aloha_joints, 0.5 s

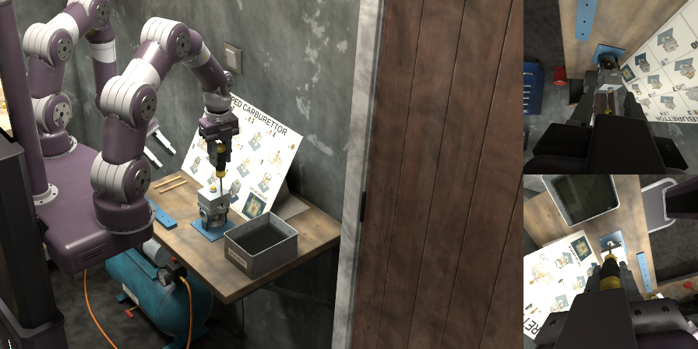R joints -22 19 29 93 0 40 122, 424 -40 255, 0 0 -100, -99 17 0, 30. L joints 24 19 46 115 -86 -46 162, 361 145 190, 34 -64 -69, 94 25 23, 50. Torso joints 856. Base. Camera -500 -1341 1255, 53 64 -55, 77 -63 0
[0.412, 0.330, 0.806, 2.006, -1.494, -0.810, 2.821, 0.54, -0.388, 0.324, 0.498, 1.617, 0.000, 0.702, 2.128, 0.32, 0.856, 0.000, 0.000, 0.000]

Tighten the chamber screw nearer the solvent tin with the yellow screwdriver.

[0.413, 0.328, 0.807, 2.007, -1.494, -0.810, 2.820, 0.54, -0.389, 0.323, 0.497, 1.617, 0.000, 0.704, 2.136, 0.00, 0.856, 0.000, 0.000, 0.000]
